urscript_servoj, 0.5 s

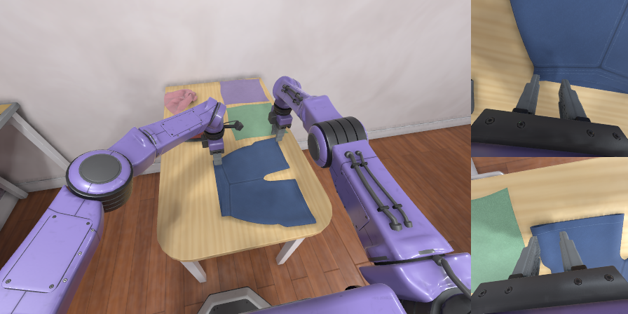R joints 99 2 -10 28 34 -85 -75, 685 -291 859, 0 0 -100, -100 -6 0, 34. L joints 93 -7 67 42 83 92 -71, 605 -28 858, 0 0 -100, -100 -2 0, 34. Torso joints 713. Base. Head -10 50. Camera 126 -13 1425, 63 -11 -76, -18 -98 0
servoj([1.7290, 0.0300, -0.1659, 0.4861, 0.5980, -1.4859, -1.3087]) # right
rq_move(162) # right
servoj([1.6237, -0.1163, 1.1643, 0.7257, 1.4427, 1.6030, -1.2404]) # left
rq_move(163) # left
set_torso([0.713])
set_base([0.000, 0.000, 0.0000])
set_head([-0.1764, 0.8707])

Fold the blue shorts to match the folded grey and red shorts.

servoj([1.5421, 0.0648, -0.0812, 0.2018, 0.5617, -1.6027, -1.2351]) # right
servoj([1.5530, -0.1734, 1.1529, 0.6125, 1.4383, 1.5766, -1.2732]) # left
set_torso([0.710])
set_base([0.000, 0.000, -0.0002])
